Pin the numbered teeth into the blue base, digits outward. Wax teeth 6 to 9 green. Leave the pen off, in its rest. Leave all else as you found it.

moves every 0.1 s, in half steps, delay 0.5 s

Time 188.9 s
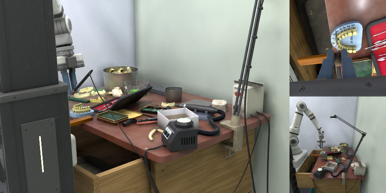C516 R438601607516597482576500565012e412469566

R494506500
R496502500
hold
hold
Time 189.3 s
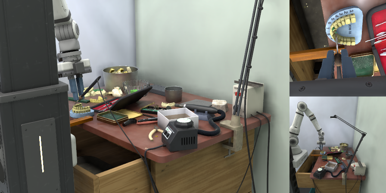C516 R444605602515597482576500565012e415470567

R500500500
hold
R498500500
hold
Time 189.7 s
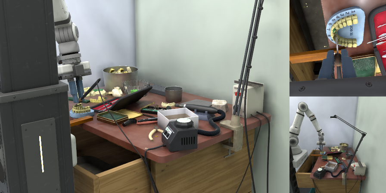C516 R443606602516597482576500565012e415470568

hold
hold
hold
hold
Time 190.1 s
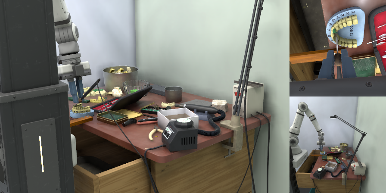C516 R443607602516597482576500565012e415470568

hold
hold
R500482500
R506464496
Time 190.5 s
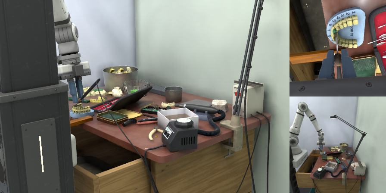C516 R443607602516597482576500565012e415470568

R536456483
R573464467
R607478452500500500500
R619496446
R613522448
R597544456
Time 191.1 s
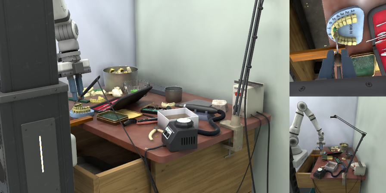C516 R443603602516597482576500565012e414469565

R569550469
R542540481
R516524492
R504510498502500500500
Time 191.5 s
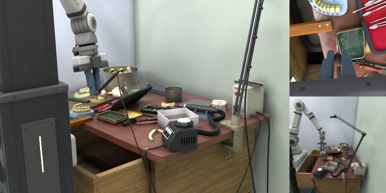C516 R462598593515597482576500565012e419468558

hold
R500498500500500500500
hold
hold
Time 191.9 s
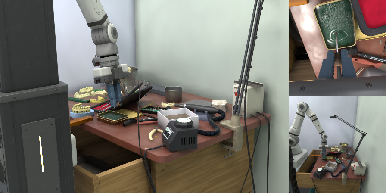C516 R477608586515597482576500565012e432473563

R500500500
R502502498
R504506494
R508512490
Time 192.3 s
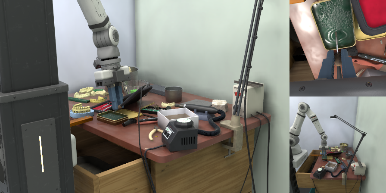C516 R477608586515597482576500565012e432473562

R510516488
R512518486
R508516490
R502512496
R500506500
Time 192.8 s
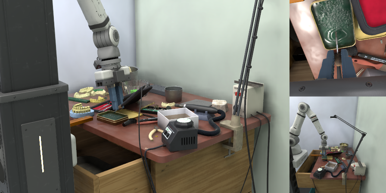C516 R478609585515597482576500565012e433473563

hold
hold
hold
hold
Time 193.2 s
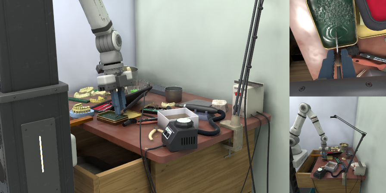C516 R480612583515597482576500565012e436475564

hold
hold
hold
hold
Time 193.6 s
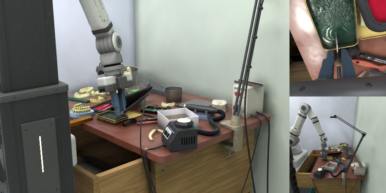C516 R480613583515597482576500565012e437475564

R500502500
hold
hold
hold
hold
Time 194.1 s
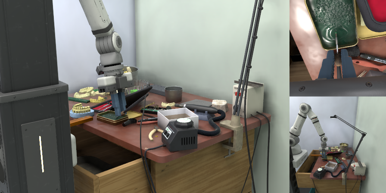C516 R480613583515597482576500565012e436475564

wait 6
R500484500
R498462502
R486432508
R468418519
R431440537
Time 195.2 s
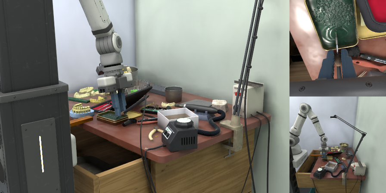C516 R480613583515597482576500565012e437475564

R399476554498500500500
R381498562
R377500564498500500500
R381500560498500500500
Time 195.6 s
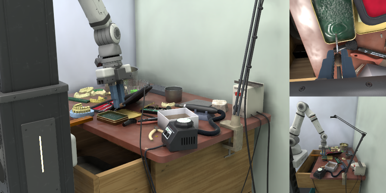C516 R478604584515597482576500565012e431472560

R391504556
R419512543
R450516527
R478514512
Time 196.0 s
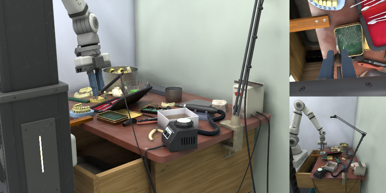C516 R458598595516597481576500565012e419468558

R492506504500500500500
hold
R500500500
hold
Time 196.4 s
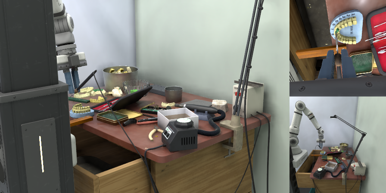C516 R438600605517597481576500565012e411468564

R504502498
R516508490
R528514480
R538520473
R536522475
